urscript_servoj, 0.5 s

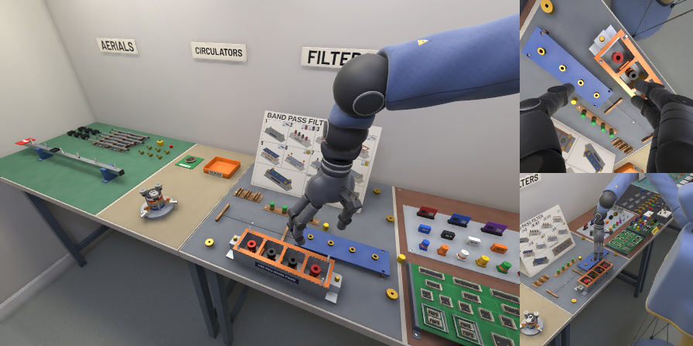R joints 121 22 -107 126 -68 21 67, 561 12 133, -2 3 -100, -59 81 4, 100, tips 0 -66 177, 15 57 178, -15 56 178. Torso joints 595. Camera 140 25 576, 78 27 -57, 32 -95 0
servoj([2.1107, 0.3870, -1.8622, 2.1929, -1.1787, 0.3662, 1.1775])
rq_move(87)
set_thumb([0.000, -0.066, 0.177])
set_index([0.015, 0.057, 0.178])
set_middle([-0.015, 0.056, 0.178])
set_torso([0.595])

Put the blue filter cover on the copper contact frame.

servoj([2.1322, 0.4814, -1.9691, 2.1594, -1.1836, 0.3505, 0.4294])
rq_move(110)
set_thumb([0.000, -0.057, 0.177])
set_index([0.015, 0.051, 0.178])
set_middle([-0.015, 0.051, 0.178])
